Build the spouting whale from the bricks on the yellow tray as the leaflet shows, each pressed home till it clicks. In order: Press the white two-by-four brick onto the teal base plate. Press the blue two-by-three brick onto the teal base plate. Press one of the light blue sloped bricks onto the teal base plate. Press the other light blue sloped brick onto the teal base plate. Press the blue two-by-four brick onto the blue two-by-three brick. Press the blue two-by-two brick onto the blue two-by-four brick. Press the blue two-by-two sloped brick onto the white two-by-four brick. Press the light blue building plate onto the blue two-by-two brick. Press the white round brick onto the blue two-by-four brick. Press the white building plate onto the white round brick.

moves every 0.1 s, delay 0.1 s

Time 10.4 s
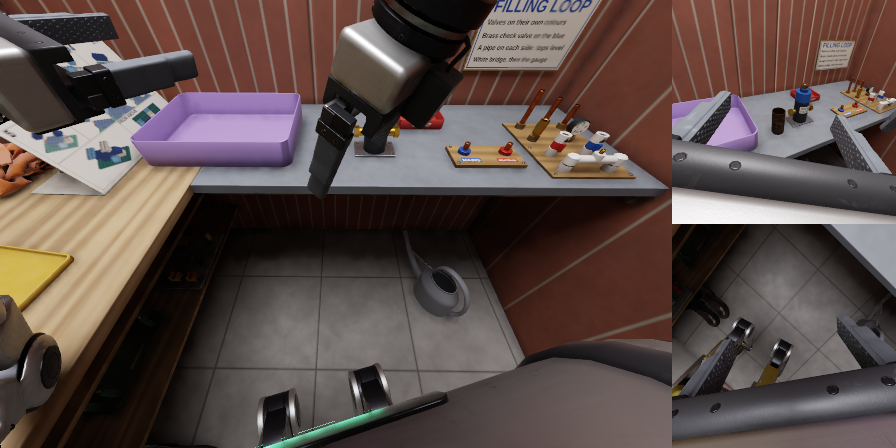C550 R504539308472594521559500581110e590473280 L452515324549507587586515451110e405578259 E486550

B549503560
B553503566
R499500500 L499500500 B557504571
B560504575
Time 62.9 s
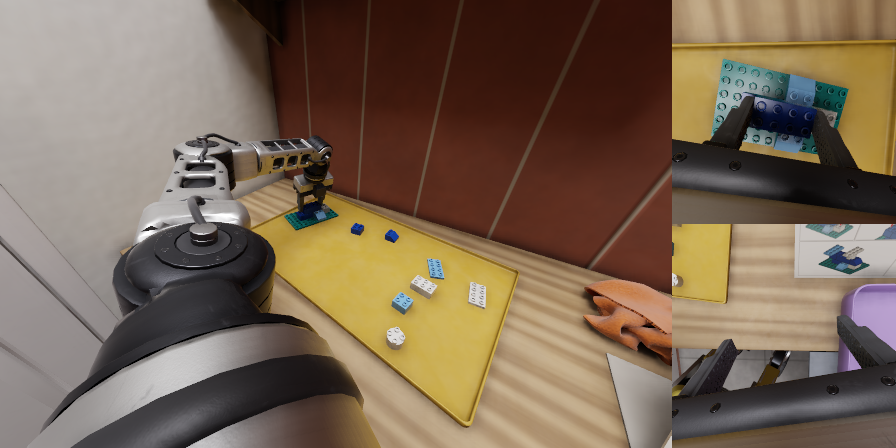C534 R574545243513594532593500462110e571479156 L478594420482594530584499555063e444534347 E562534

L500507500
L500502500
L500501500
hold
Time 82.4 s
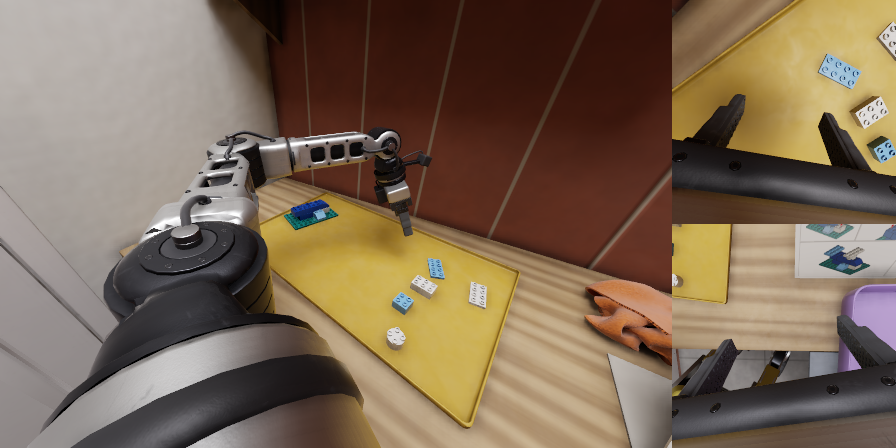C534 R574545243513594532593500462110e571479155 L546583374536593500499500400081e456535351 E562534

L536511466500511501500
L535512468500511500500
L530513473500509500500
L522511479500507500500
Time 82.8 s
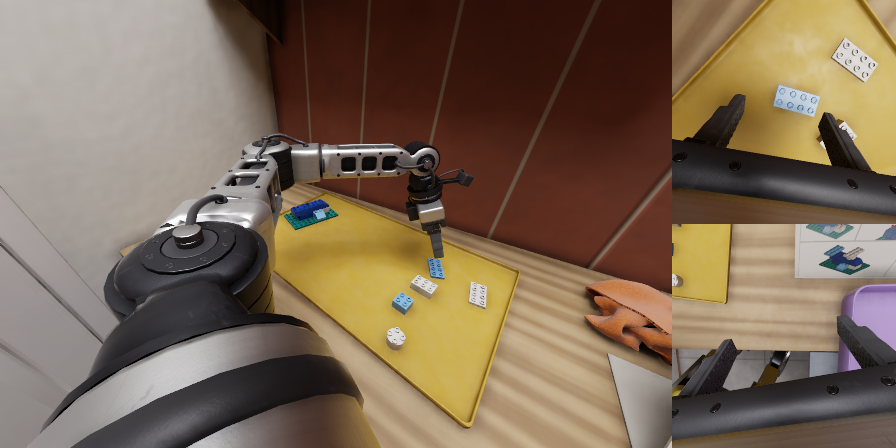C534 R574545243513594532593500462110e571479155 L561588359534594494483500401081e470536353 E562534

L513507487500505500500
L505503495
L501501500500501500500
L500500501
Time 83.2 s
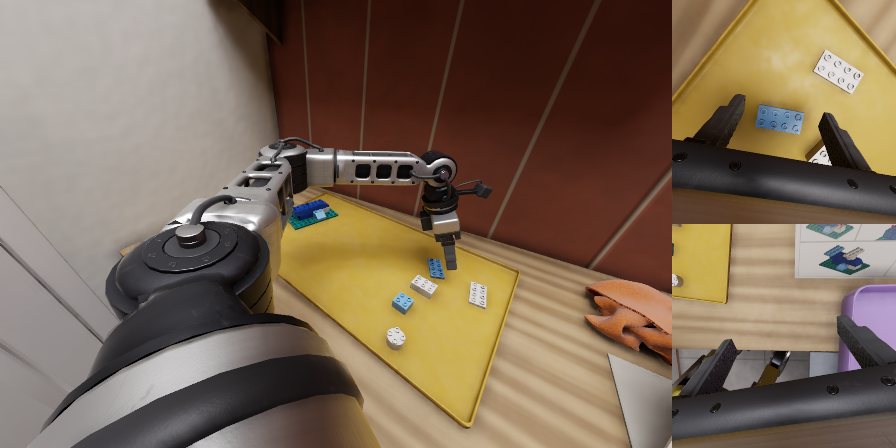C534 R574545243513594532593500462110e571479155 L566591354533594493478500403081e476537354 E562534

hold
L499505499500499500500
L498515498500498500500
L498522498500498500500
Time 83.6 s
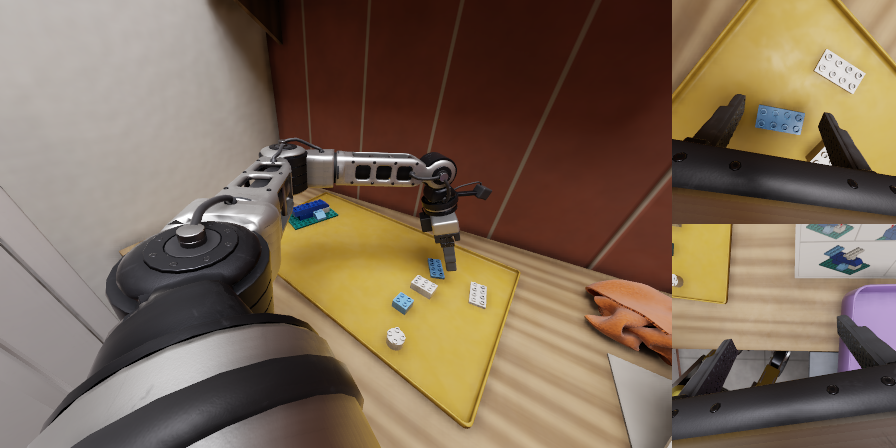C534 R574545243513594532593500462110e571479155 L566594354533594493478500402081e476538354 E562534

L499522499
L499517500
L500511500
L500506500
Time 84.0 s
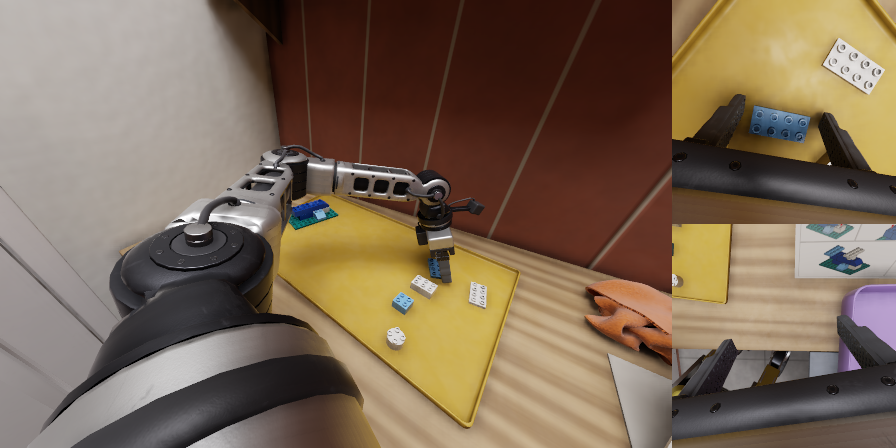C534 R574545243513594532593500462110e571479155 L566601354533594493479500402081e476540354 E562534

hold
L500501500
L500500500500500500460
L500500500500500500460
L500500500500500500460
hold
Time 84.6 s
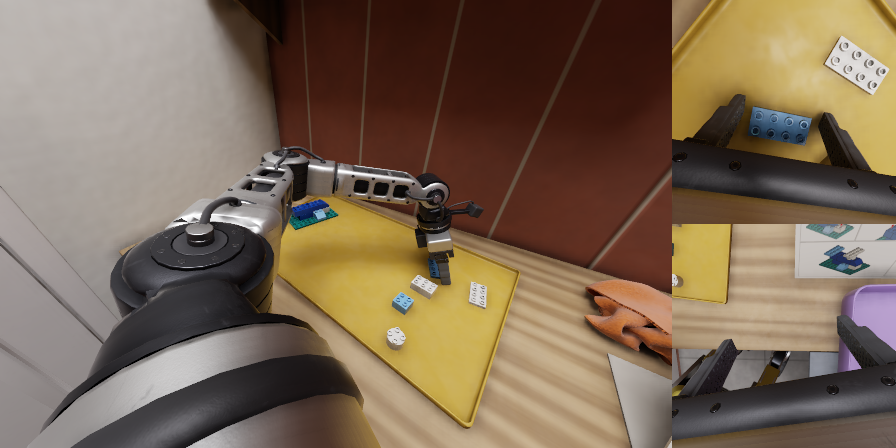C534 R574545243513594532593500462110e571479155 L566602354534594493479500402081e476541353 E562534

hold
hold
L500500500500500500490
L500500500500500500490
L500500500500500500490
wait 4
L498488501500499500500
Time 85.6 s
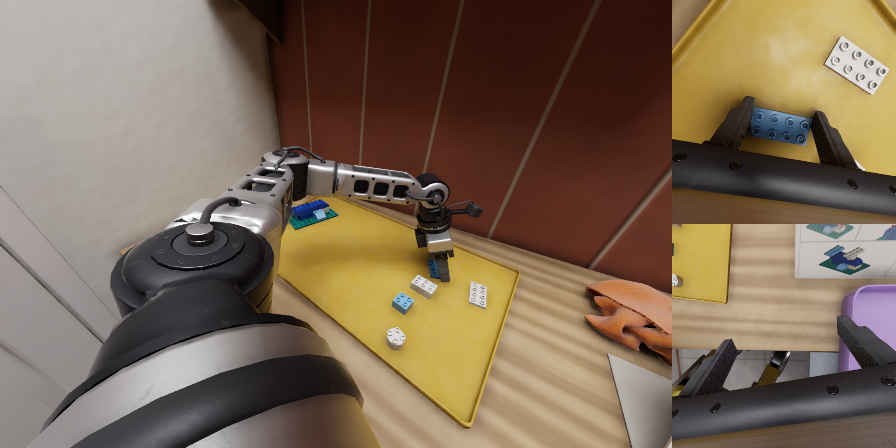C534 R574545243513594532593500462110e571479155 L566602354534594493479500402063e476541353 E562534

L494476504500497500500
L481472512500493500500
L467474520500490500500
L458479525499489500500
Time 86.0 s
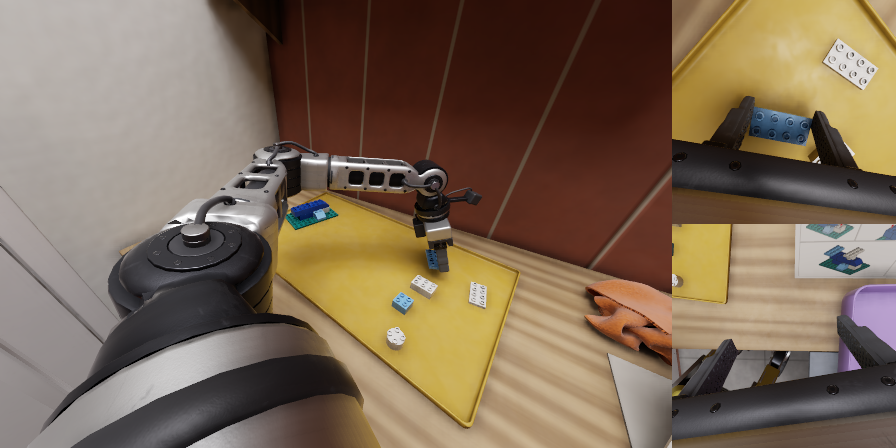C534 R574545243513594532593500462110e571479155 L562594356534594495485500401063e471538354 E562534

L455484526499489500500
L454489527500490500500
L454491528500490501500
L453494528500490501500
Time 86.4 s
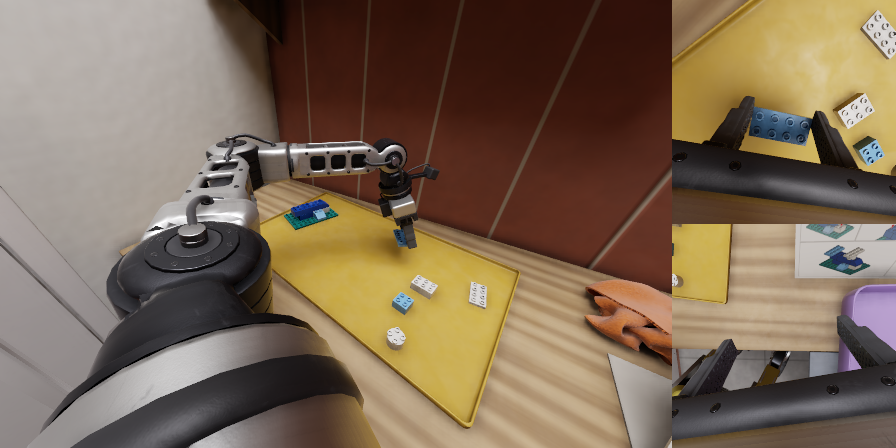C534 R574545243513594532593500462110e571479155 L542586368535594500501500400063e453535350 E562534

L453495528500490500500
L453496528500490500500
L453497528500491500500e474498486
L453498528500491500500e476501486
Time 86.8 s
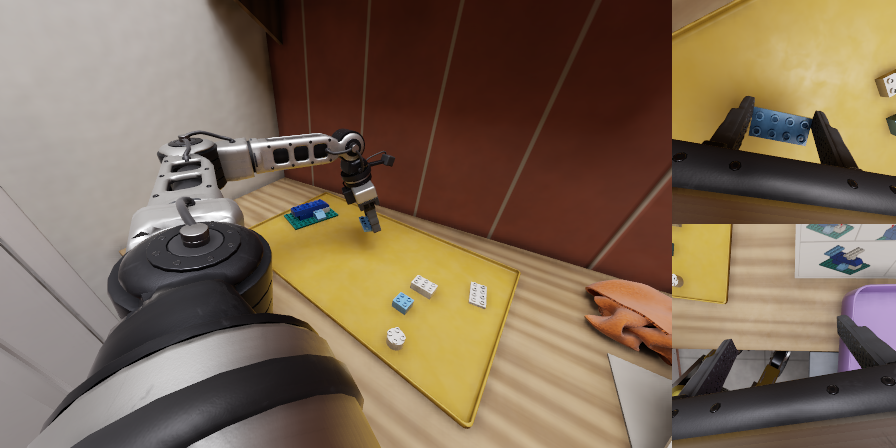C534 R574545243513594532593500462110e571479155 L522584380534594505517500401063e439533344 E562534

L453499528500490500500e480501487
L452500528500490501500e483499487
L452502528500490501500e486499489
L452503528500490500500e488500490
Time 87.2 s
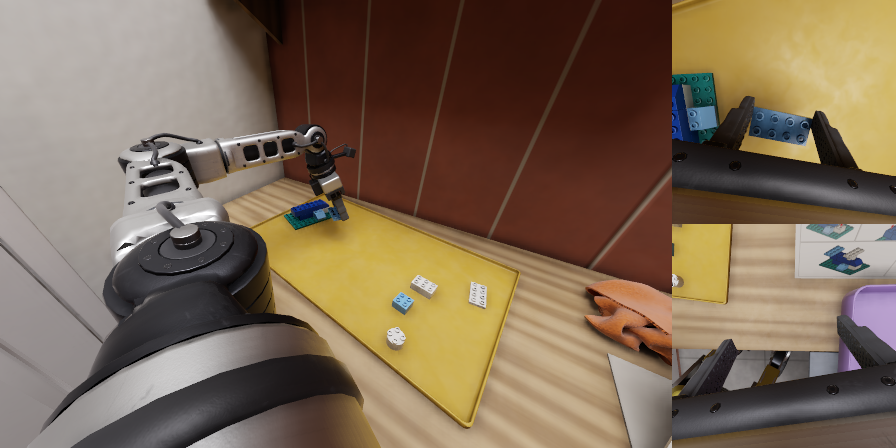C534 R574545243513594532593500462110e571479155 L501583392533594510531499405063e430533338 E562534

L453503528501490500500e491501493
L454504527501490501500
L457505526500490501500
L465506521500491500500
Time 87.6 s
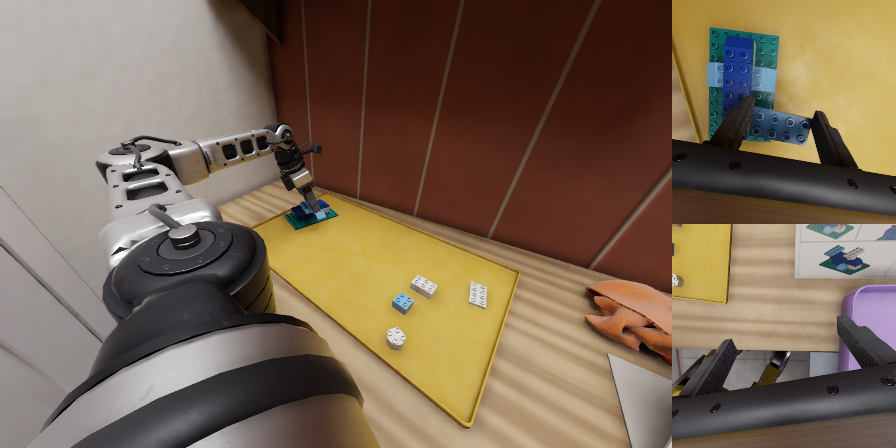C534 R574545243513594532593500462110e571479155 L480585405531594515545500411063e426533334 E562534

L475505514500493500500
L487503507
hold
hold
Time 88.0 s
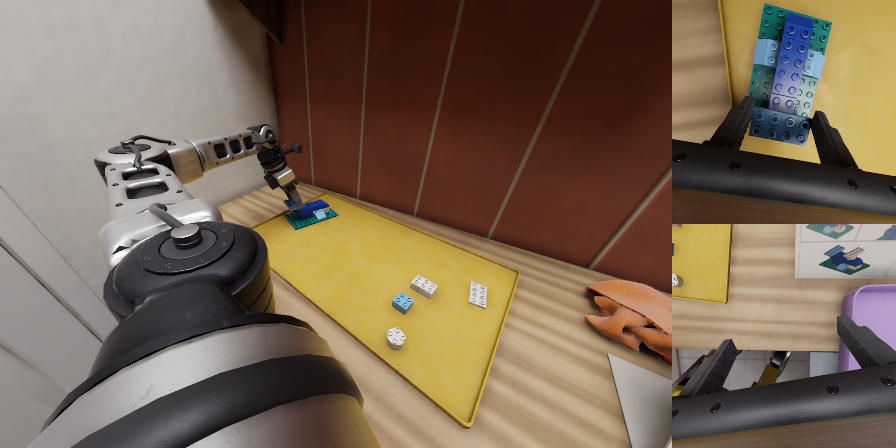C534 R574545243513594532593500462110e571479155 L468587411529594518554499416063e426533334 E562534

hold
hold
L500505500501499500500
L500509500
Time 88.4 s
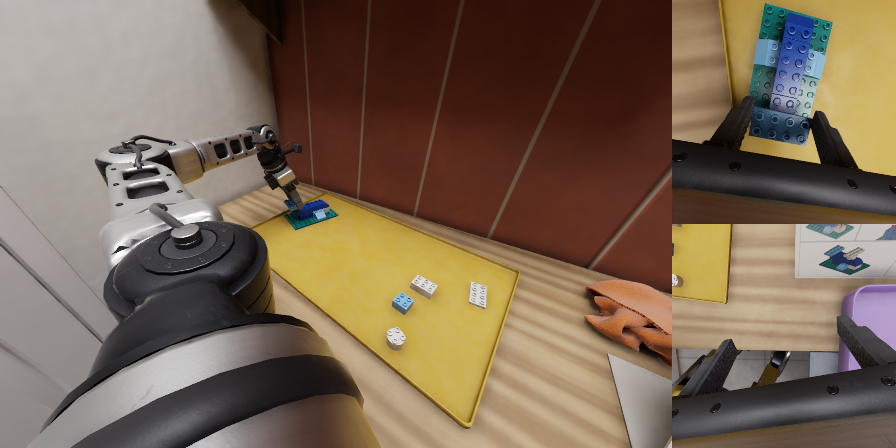C534 R574545243513594532593500462110e571479155 L468587411529594518554500416063e426533334 E562534

L500508500500499500500
L500505500
hold
L499501500
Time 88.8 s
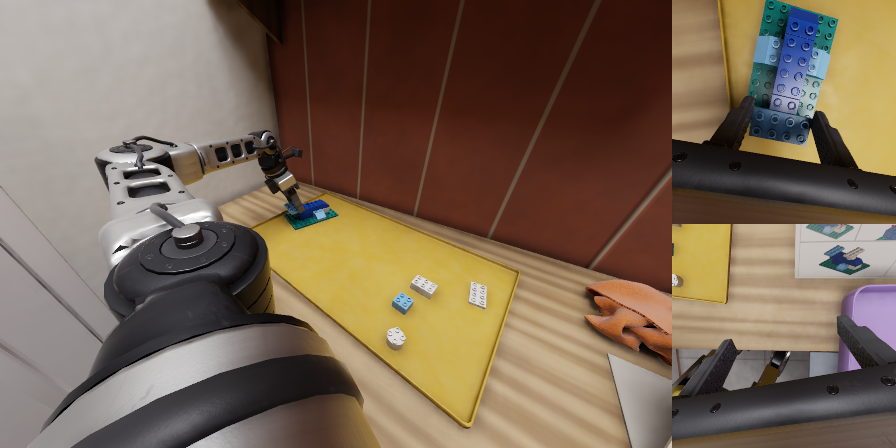C534 R574545243513594532593500462110e571479155 L468590411529594519555500416063e426533334 E562534

L500501500
L501500500
L501500501
hold
L500501501
L500503500
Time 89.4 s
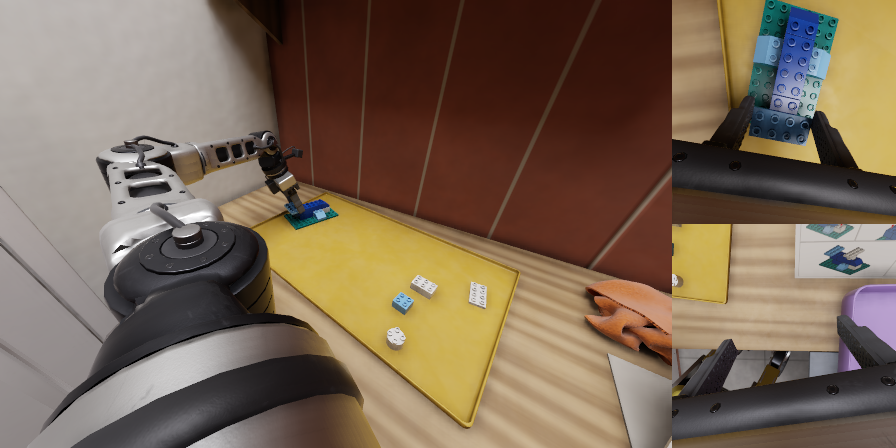C534 R574545243513594532593500462110e571479155 L469590411529594519555500416063e426533335 E562534

L501504500
L501505500
L501506500
hold
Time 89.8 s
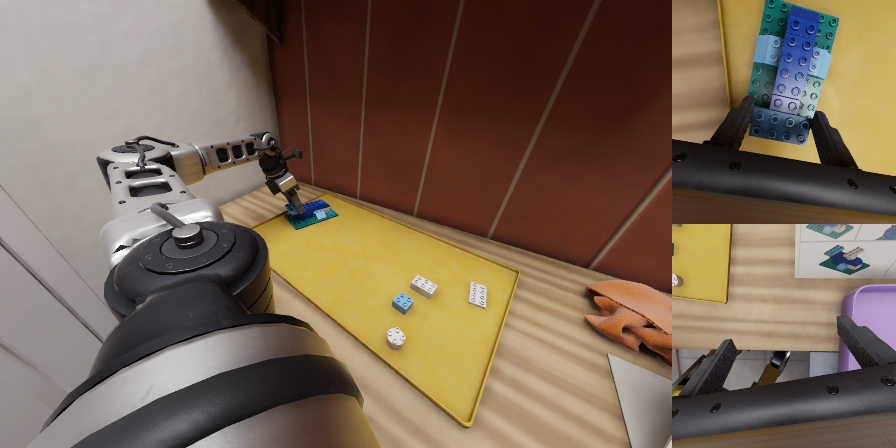C534 R574545243513594532593500462110e571479155 L469591412529594519555500416063e426533335 E562534

L501503500
L500501500
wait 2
L500501500500500500513
hold
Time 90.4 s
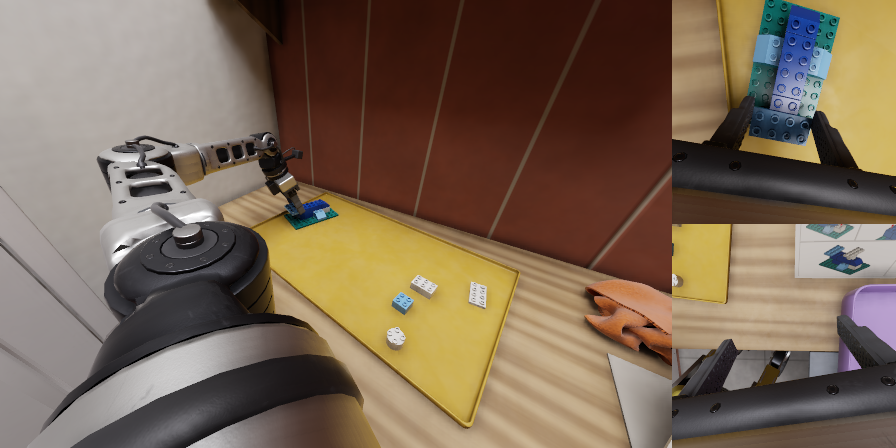C534 R574545243513594532593500462110e571479155 L468591412529594519555500416076e426533335 E562534

hold
hold
L501498499500501500500
L503491496500504500500
L506484489500508500500
